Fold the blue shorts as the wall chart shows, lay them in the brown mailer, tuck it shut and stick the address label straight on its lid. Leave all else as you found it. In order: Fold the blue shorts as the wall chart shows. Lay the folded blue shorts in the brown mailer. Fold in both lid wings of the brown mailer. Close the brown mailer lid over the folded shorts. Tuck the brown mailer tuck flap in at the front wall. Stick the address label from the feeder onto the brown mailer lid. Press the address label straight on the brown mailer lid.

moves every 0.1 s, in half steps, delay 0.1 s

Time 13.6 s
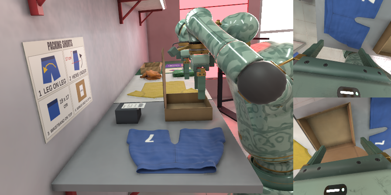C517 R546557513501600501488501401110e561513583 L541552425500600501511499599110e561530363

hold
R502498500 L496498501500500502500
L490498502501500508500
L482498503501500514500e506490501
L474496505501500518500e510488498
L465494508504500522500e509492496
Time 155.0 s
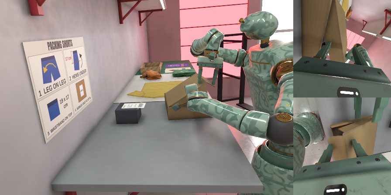C517 R570568515484599500401484499060e576531585 L545576502502515599485402515068e595575396

L486510513493500518500
L490508510495500515500
L494506509496500511500
L495506507497500507500
L498502502499500504500
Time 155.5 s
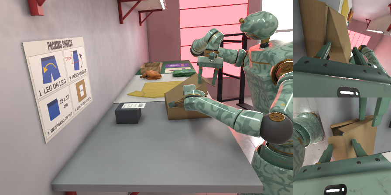C517 R570568515484599500401484499060e576531585 L542578505500520598499402520068e592575399

hold
hold
hold
L500504502
L500510502
L502512502
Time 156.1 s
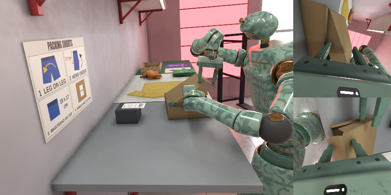C517 R570568515484599500401484499060e576531585 L542579506499521598500402521068e591575399

L502510500
L500506500
L500506500
hold
hold
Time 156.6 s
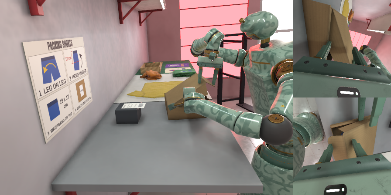C517 R570568515484599500401484499060e576531585 L542581505499520598500402520067e592577399

hold
L500506500
L500508500
R498504500501500504500
R496510501500500510497
R496510501500500512500
R494510499500502512500
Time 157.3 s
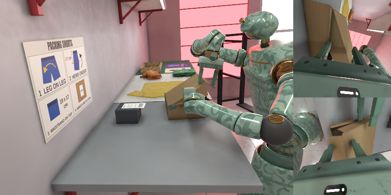C517 R570569515479598500402479499058e576532585 L542581505499520598501402520066e592577399

R492510499501500514500
R492510499501500514495
R494510499499500514500e498508500
R498514500499500514497e496512503
R498514500499500514500 L500508502
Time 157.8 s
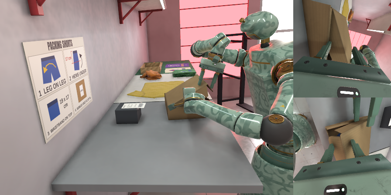C517 R569572515467595499405467499051e576532586 L542581505499520598501402520066e592577399

R498514500501500516494
R496512499501500516500
R496512499501500514500
R498514500500500512500
R500516500499500508500
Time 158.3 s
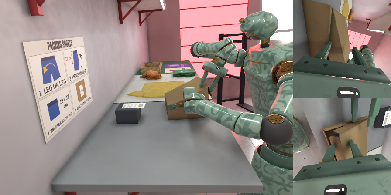C517 R569575515455589500411455499046e576532585 L542581506499520598501402520066e592577399

R500516500499500506500
R500516500e500500500
R498516500499500504500e502494500
R498514500499500506500e502496498
R498514500501500506497e500496500
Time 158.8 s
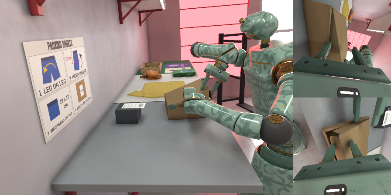C517 R570579515451587499413451500046e576532584 L542581506499520598501402520066e592577399

R498514500501500506509e501494496
R498510500501500504490e500496500
Re500498500
R496502501500500500507
hold
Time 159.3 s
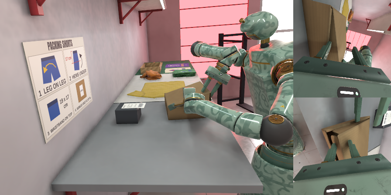C517 R571581515448585500415448499037e576531584 L542581506499520598501402520066e592577399

hold
R500500500 L500500500500500500500
hold
hold
hold
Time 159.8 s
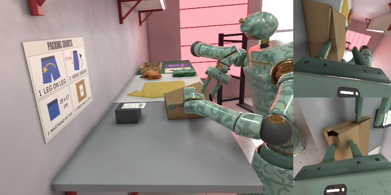C517 R571581515449586500414449499045e576531584 L542581505499520598501402520067e592577399

hold
hold
L500506502
L500508500
L500510500
L500512500
